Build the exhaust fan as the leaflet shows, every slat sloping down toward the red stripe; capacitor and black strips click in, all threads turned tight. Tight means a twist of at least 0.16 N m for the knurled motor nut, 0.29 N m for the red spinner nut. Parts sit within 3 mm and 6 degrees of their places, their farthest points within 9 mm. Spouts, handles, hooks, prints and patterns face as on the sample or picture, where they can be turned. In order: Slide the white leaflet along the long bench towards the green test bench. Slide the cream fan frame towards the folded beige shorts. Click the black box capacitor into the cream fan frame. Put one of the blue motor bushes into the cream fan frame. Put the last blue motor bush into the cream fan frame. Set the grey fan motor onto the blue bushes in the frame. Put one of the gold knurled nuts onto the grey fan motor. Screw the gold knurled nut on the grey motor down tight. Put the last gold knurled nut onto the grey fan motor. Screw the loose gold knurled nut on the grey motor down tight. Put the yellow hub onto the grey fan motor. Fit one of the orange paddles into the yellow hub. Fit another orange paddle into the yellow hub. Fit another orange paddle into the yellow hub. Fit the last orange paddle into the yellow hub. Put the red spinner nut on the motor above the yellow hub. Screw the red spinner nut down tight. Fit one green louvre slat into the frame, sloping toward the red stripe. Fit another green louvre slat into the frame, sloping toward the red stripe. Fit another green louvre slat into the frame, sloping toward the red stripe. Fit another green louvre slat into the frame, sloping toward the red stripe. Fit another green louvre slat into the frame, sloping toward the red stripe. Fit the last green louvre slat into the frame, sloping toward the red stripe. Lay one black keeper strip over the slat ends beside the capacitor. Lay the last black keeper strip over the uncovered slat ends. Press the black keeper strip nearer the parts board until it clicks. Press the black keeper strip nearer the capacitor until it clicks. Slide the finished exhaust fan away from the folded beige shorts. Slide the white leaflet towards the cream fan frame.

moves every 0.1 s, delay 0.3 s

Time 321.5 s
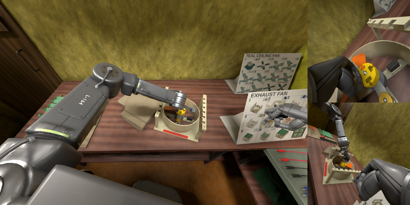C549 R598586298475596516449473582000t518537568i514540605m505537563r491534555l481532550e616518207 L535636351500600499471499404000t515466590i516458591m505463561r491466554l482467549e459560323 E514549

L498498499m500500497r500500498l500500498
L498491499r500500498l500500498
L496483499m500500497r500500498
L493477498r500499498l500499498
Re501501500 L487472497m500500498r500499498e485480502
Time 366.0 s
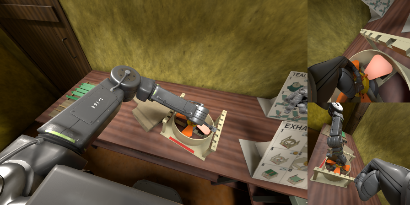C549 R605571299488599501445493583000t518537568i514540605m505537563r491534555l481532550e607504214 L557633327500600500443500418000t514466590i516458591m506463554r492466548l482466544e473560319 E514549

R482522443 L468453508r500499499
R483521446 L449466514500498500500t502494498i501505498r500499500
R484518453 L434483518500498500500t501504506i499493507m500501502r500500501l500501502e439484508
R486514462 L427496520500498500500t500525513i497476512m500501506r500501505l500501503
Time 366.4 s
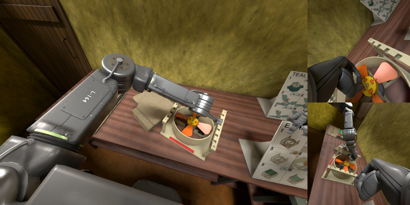C549 R600578283488599501445492583000t518537568i514540605m505537563r491534555l481532550e605505201 L555617327500600500444500417000t514466590i516458591m506462553r491465547l482465543e471551320 E514549

R490510472 L425505520500498501500t499531512i496464511m500501509r500502507l500501505
R494507481 L425510520500498501500t499529506m500501506r500501506l500501503
L426512520500498501500t499516501i499484501m500500504e431502491
L425512520l500500501e432504486
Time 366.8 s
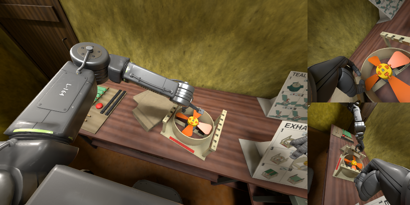C549 R596584268488599501445492583000t518537568i514540605m505537563r491534555l481532550e600505189 L535611333500600500445501416014t514480600i514442602m506464557r492465550l482466545e453544323 E514549

R499500498 L425511520499498500500r500500501l500500501e434503481
L425511519499498500500l500500501e435504476
L425511519500498500500l500500501
L426511519500498500500
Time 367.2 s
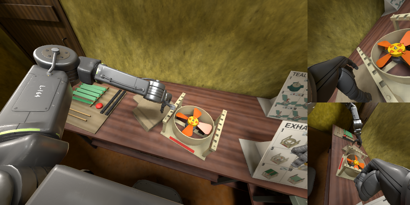C549 R595585265488599501445493583000t518537568i514540605m505537563r491534555l481532550e598505186 L512615340500600500447500415047t513501603i512420604m506464563r492466555l482467548e430545321 E514549

L426511520500498501500l501500501
L426511520500498501500e452507464
L426511520500498501500e454510461
L426511519500498500500
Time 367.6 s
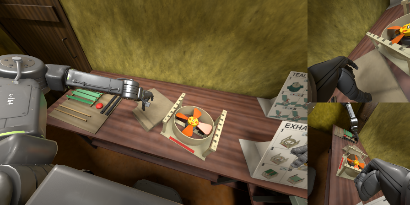C549 R595585265488599501445493583000t518537568i514540605m505537563r491534555l481532550e598505186 L488618347500600500449500414047t513502603i512419604m506464563r492466556l481467549e408547312 E514549

L426511519500498500500
L426511519
L427510520500498501500
L427510520500498501500
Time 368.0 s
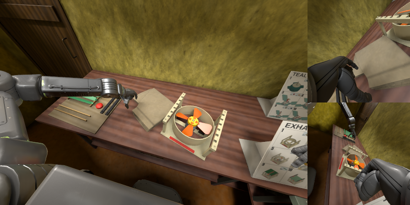C549 R595585265488599501445493583000t518537568i514540605m505537563r491534555l481532550e598505186 L464622354500600500451500413047t513502603i512419604m506464563r492466556l482467549e393550300 E514549

L427511520
L426511520501498500500
L426511520501498500500
L427512519501498501500
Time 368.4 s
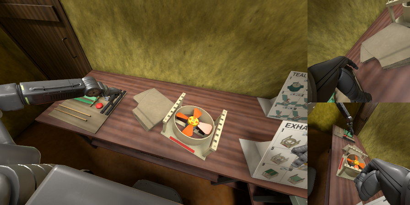C549 R595585265488599501445493583000t518537568i514540605m505537563r491534555l481532550e598505186 L443625360500600499452499412047t513502603i512419604m506464563r492466556l482467549e384553289 E514549

L429514519501498501500
L438519517501498501500
L455527512
L474531507
